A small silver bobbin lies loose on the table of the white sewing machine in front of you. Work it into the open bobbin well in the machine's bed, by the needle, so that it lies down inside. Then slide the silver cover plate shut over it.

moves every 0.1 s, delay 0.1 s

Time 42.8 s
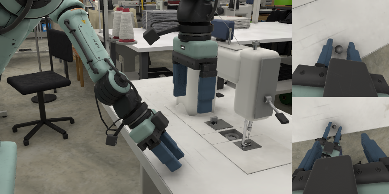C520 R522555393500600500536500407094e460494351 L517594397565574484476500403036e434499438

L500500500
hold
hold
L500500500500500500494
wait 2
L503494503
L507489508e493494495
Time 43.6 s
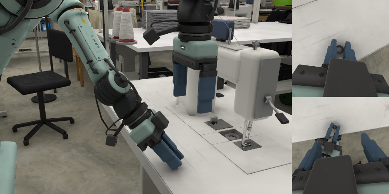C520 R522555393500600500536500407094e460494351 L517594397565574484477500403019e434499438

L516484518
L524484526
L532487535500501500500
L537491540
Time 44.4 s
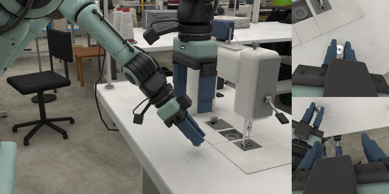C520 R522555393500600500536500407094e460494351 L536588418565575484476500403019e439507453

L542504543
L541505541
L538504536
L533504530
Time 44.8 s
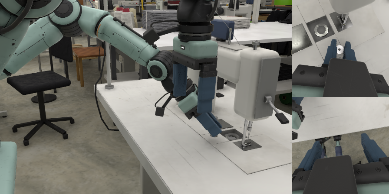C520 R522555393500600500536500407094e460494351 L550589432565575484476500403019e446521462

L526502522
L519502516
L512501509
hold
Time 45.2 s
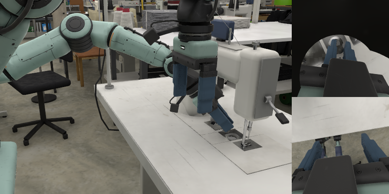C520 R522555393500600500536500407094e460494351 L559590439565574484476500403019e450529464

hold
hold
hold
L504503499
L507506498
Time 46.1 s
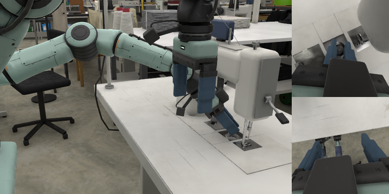C520 R522555393500600500536500407094e460494351 L563595439565574484476500403019e453534462

L501508500
L500505500500500500510
hold
hold
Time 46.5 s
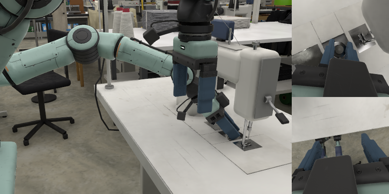C520 R522555393500600500536500407094e460494351 L563597439565574484476500403029e453535462

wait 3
L500497500
L500493501500499500500
L497487502500497499500
L493483504500495499515
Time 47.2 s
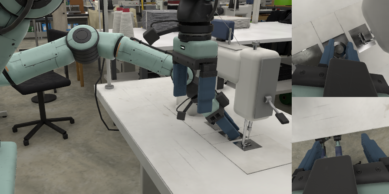C520 R522555393500600500536500407094e460494351 L563596439565574484477500403029e453534462

L486483509500491499500
L480484515500486499500
L476489523500481498500
L475493530500478498500e482460485
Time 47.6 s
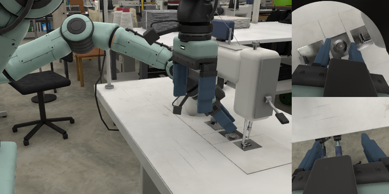C520 R522555393500600500536500407094e460494351 L558590443567573492488500401044e448522460

L478498535500477498500e486467480
L482501537500476498500e492476477
L489503532500476497500e499485472
L495504525500477497500e504494471
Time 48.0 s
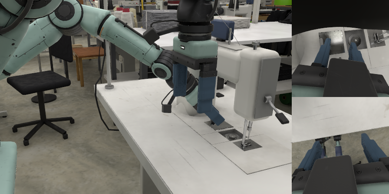C520 R522554393500600500536500407094e460494351 L551589454569572510514500401044e444512453

L502506517501480498500
L507507511501484498500
L510507505501490499500
L510507500
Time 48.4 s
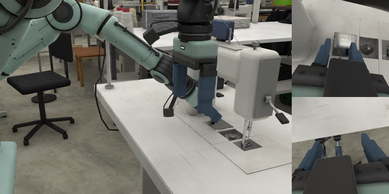C520 R522555393500600500536500407094e460494351 L552591460567569526536500407044e447514445

L509504494500501500500
L508502488500506500500
L507501482500510500500
L507500478500513500500
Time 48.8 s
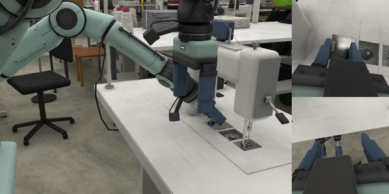C520 R522555393500600500536500407094e460494351 L555593458567569525535500406044e449517445

L507500475500514500500
L507500474500515500500
L507500475500514500500
L506500479500513500500
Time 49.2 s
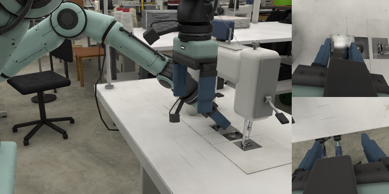C520 R522555393500600500536500407094e460494351 L557593450571569514519501402044e449518448

L505500482500510500500
L504500487499508500500
L503500490499506500500
L502500494500504500500
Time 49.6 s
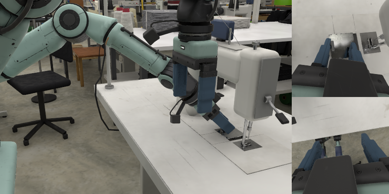C520 R522555393500600500536500407094e460494351 L558593444572569506508500400044e449520451

L501500495500503500500
L501500496
L501500497500502500500
L501501497
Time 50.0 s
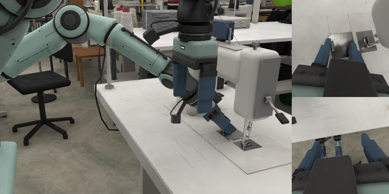C520 R522555393500600500536500407094e460494351 L559593442572570503504500400044e450520451

hold
hold
L500500499
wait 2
L496498501499501500500
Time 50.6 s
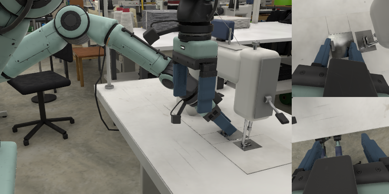C520 R522555393500600500536500407094e460494351 L559593442572569503503501400045e450520451

L492495503499502500500
L485489503
L480483503499501500540
L471474500499500500540
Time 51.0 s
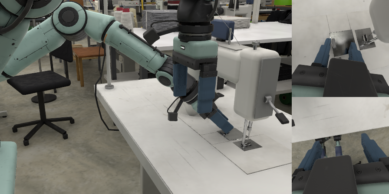C520 R522555393500600500536500407094e460494351 L555590443572569501502500400056e446516453

L463467499500500500538
L457463498
L454463498
L454464497
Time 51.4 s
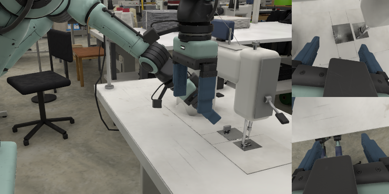C520 R522555393500600500536500407094e460494351 L542578442572569501501500400094e435502453

L456467497
L464473497
L473481498
L485489499
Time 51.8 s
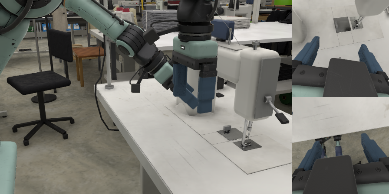C520 R522555393500600500536500407094e460494351 L529568441572569501501500400094e422493455

hold
hold
hold
hold
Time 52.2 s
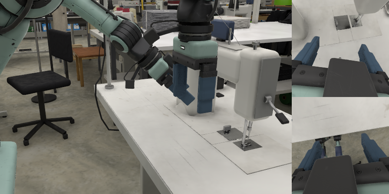C520 R522555393500600500536500407094e460494351 L527567441572569501502500400094e420492456

hold
hold
hold
hold
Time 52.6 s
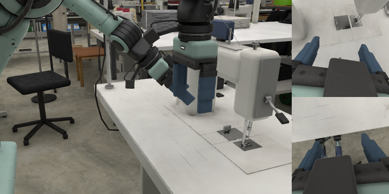C520 R522555393500600500536500407094e460494351 L527567441572569501502500400094e420492456

hold
hold
hold
hold
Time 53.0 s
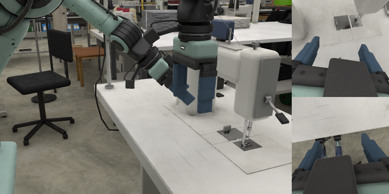C520 R522555393500600500536500407094e460494351 L527567441572569501502500400094e420492456

done
